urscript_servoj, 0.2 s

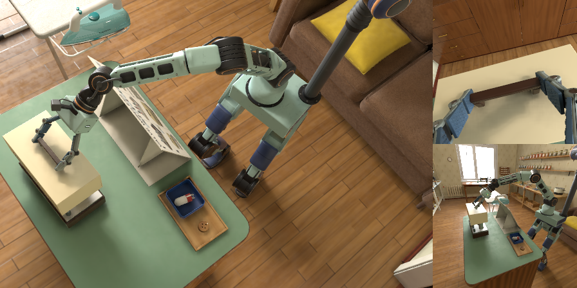R joints 9 42 -33 71 -115 -38 -59, 758 -305 278, 73 -9 -68, -14 -99 -1, 103. Torso joints 301. Camera 986 271 1511, -43 -17 -89, -63 76 16
servoj([0.1597, 0.7401, -0.5710, 1.2457, -2.0133, -0.6697, -1.0357])
rq_move(64)
set_torso([0.301])

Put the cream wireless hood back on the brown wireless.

servoj([0.1747, 0.7546, -0.5297, 1.2921, -1.9585, -0.6172, -1.1154])
rq_move(88)
